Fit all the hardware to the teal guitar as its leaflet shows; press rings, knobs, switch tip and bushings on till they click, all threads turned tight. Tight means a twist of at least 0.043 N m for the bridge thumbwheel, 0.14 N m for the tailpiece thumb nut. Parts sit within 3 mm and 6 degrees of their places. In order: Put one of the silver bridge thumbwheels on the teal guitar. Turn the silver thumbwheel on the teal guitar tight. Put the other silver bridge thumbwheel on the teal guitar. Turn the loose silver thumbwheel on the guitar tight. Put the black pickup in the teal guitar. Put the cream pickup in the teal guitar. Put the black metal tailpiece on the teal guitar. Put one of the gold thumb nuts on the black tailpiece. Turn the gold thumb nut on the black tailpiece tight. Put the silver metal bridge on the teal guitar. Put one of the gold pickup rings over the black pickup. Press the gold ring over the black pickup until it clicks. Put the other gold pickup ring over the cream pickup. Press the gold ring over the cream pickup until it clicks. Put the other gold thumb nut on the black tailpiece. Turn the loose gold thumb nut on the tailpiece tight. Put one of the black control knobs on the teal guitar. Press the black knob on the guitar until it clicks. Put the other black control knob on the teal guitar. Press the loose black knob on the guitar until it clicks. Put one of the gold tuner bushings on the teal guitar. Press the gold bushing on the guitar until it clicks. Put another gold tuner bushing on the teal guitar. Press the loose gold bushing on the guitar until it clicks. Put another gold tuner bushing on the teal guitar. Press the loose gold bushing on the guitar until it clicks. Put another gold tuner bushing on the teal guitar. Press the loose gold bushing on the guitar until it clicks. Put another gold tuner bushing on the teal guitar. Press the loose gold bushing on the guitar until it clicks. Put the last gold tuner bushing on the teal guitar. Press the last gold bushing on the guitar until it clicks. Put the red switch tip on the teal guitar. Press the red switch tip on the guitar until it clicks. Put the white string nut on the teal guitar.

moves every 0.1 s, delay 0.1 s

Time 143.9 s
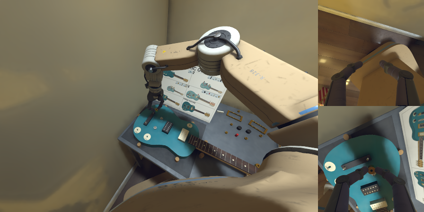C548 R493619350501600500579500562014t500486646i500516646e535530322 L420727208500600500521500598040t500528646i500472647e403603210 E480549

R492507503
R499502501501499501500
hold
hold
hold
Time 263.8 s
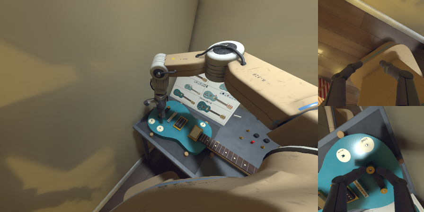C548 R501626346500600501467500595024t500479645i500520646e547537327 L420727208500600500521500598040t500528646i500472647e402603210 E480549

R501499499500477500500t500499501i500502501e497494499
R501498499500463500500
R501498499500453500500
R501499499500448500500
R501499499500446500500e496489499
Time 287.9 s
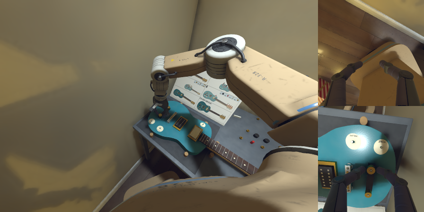C548 R501627345500600500410500543026t500479646i500521646e546532326 L420727208500600500521500598040t500528646i500472647e403603210 E480549

R501498499500446500500
R501498499500447500500
R501499500500446500500
R502499499500446500500e498498499
R501498500500447500500
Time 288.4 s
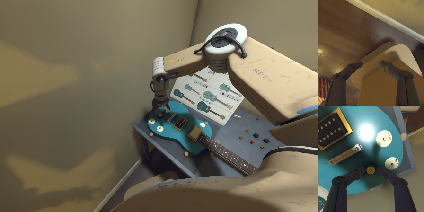C548 R501627345500600501415500447026t500479646i500521646e544528325 L420727208500600500521500598040t500528646i500472647e403603210 E480549

R501499499500446500500e499502500
R501499499501446500500e500504500
R501499499501447500500e500503500
R501498500500446500500e499500500
R501499499500446499500e498501500
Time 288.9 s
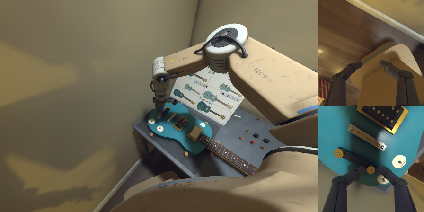C548 R501627345499600500499500400026t500479646i500521646e544528325 L420727208500600500521500598040t500528646i500472647e403603210 E480549

R501499499501447500500
R501499499500447500500e499500500
R501498499500446500500e499501500
R501499499500447500500e499501500
R501499499500447500500e499503500
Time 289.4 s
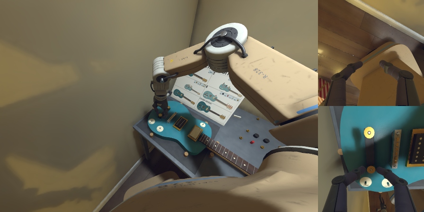C548 R501627345499600500583501444026t500479646i500521646e544527325 L420727208500600500521500598040t500528646i500472647e403603210 E480549

R501499499500446499500e499503501
R501499500501445500500e499501500
R501499500501446500500e498498499
R502498499500445500500e498500499
R501498499500447500500e498502499
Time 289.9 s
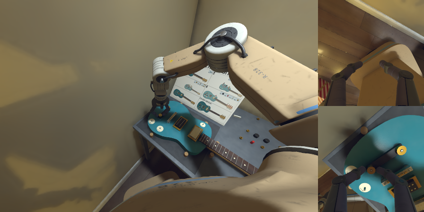C548 R501627345500600500592500540026t500479646i500521646e544527325 L420727208500600500521500598040t500528646i500472647e403603210 E480549

R501499499500453500500e499502500
R501499499500461500500
R501499499500477500500
hold
hold
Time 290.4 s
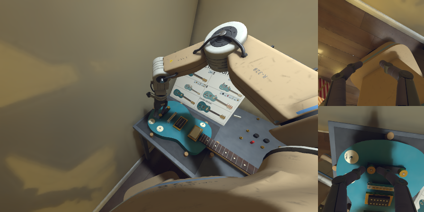C548 R501627345500600500556500583026t500479646i500521646e544527325 L420727208500600500521500598040t500528646i500472647e403603210 E480549

R501498499500500500500
Rt500504500i500496500
hold
Rt500504500
Rt500504500i500496500
Rt500504500i500501500
Rt500502500
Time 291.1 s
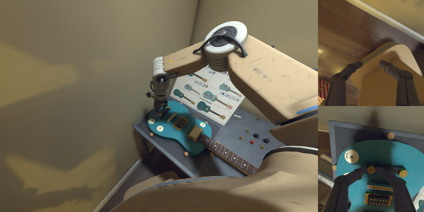C548 R501627345500600500556500583018t500484646i500519647e543527325 L420727208500600500521500598040t500528646i500472647e403603210 E480549

Rt500506497i500489496
Rt500513494i500478491
R502499500500503500500t500519491i500470486
R501499500500516500500
R501499499500530500500t500519491
R501499499500542500500
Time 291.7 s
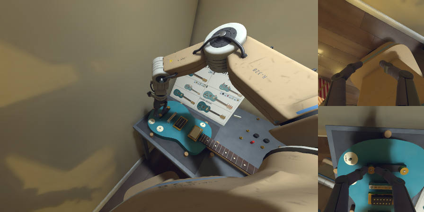C548 R501627345500600500573500568014t500485645i500515646e544528325 L420727208500600500521500598040t500528646i500472647e403603210 E480549

R501499499500551501500
R501498499501553501500
R501498499500554500500
R501499499500554500500
R501499499500555500500
